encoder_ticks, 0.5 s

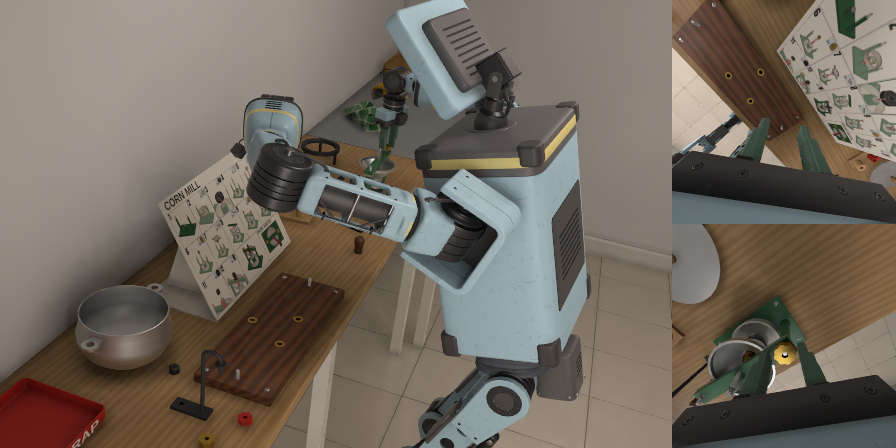R joints 104 65 -85 67 88 -90 14, 515 -562 173, 1 1 -100, -21 -98 -1, 37. L joints 128 39 -100 102 -75 89 -69, 476 179 278, 1 0 -100, 76 -65 1, 39. Torso joints 471. Base. Camera -292 1449 1020, 38 -80 -47, -88 -47 10
3227,2793,1080,2813,3054,1029,2207,37,3499,2489,916,3208,1194,3064,1265,39,471,0,0,2048

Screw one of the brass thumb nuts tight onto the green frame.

3231,2789,1074,2807,3058,1027,1493,37,3499,2490,916,3208,1194,3064,1265,39,471,0,0,2048
